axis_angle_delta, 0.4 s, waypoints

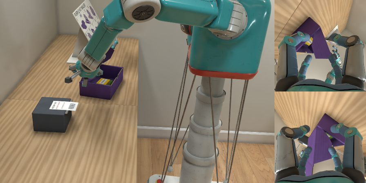R 516 -170 930, 20 60 -77, -94 34 2, 62, tips 0 -37 123, 38 0 123, 0 38 123, -38 0 123. L 513 179 944, 31 -74 -60, 95 26 17, 62, tips 0 38 123, 38 0 123, 0 -38 123, -38 0 123. Base. Camera 209 1267 1433, 8 -89 -45, -99 -12 6

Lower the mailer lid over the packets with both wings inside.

right position: 0.1 0.4 1.4; rotation: 0.38 -0.91 -0.15 8.3; gripper: 6.3; thumb: 0.0 0.0 0.0; index: 0.0 0.0 0.0; middle: 0.0 0.0 0.0; ring: 0.0 0.0 0.0
left position: 2.0 0.2 -0.1; rotation: 0.20 -0.60 0.78 0.9; gripper: 6.2; thumb: 0.0 -0.1 0.0; index: 0.0 0.0 0.0; middle: 0.0 0.0 0.0; ring: 0.1 0.0 0.0
base: 0.0 0.0 0.0
